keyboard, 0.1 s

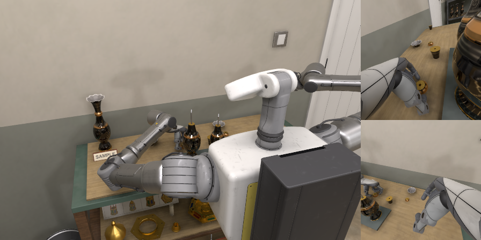R 405 558 1152, -48 87 -13, -27 -1 96, 25, tips 15 22 122, 17 80 124, 7 47 80, -11 43 71. L -1 792 1158, 24 96 -17, -56 0 -83, 29, tips 15 -19 122, 16 -82 124, 7 -47 80, -11 -43 71. Base. Camera 1593, -1 48 88, 100 3 0

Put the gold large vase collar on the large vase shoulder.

L> d1 f1 s1 x6
